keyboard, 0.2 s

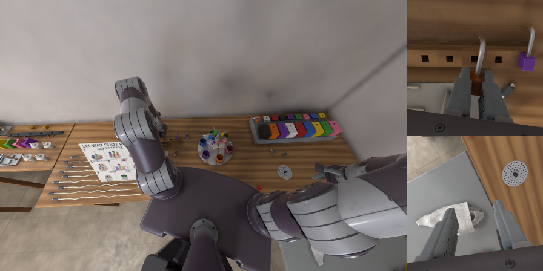R 479 594 97, 0 100 0, 21 0 98, 48. L -279 811 452, -1 100 1, 99 1 -11, 16. Base. Camera 922, 0 87 49, 100 0 0

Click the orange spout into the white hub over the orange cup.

L> d41 r10 s7 e14 x16
